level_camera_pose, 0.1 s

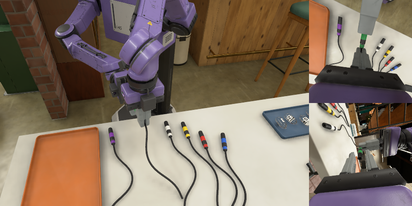R -54 440 466, 40 0 -92, 0 -100 0, 32. L -24 433 404, 0 100 1, 92 0 40, 4. Camera 524, 1 67 74, 100 -1 0
R487610367540500408500400500032 L494608351500600501592500540004

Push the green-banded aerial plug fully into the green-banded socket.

L494608351500600501592500540000
